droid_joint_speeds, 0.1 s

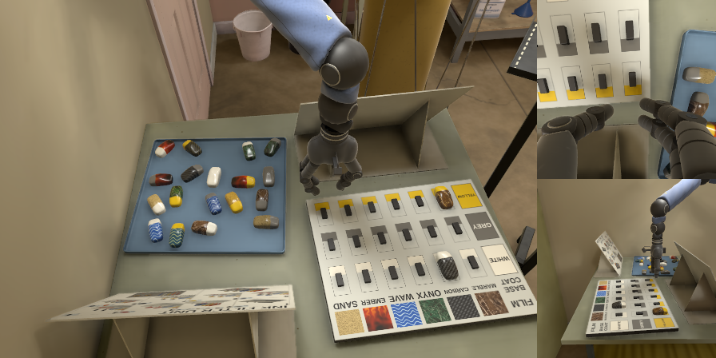R joints 101 51 -123 101 -66 2 -129, 742 -407 82, -1 -2 -100, -4 -100 2, 40, tips 0 -32 176, 15 30 178, -15 30 178. Torso joints 845. Base. Camera 1343 -519 886, -61 -4 -79, 2 100 -6

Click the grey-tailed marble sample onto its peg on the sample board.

[0.03, 0.27, -0.06, -0.16, 0.00, 0.06, -0.34, 0.73, 0.000, 0.000, 0.000, 0.000, 0.000, 0.000, 0.000, 0.000, 0.000, 0.005, 0.000, 0.000, 0.00]
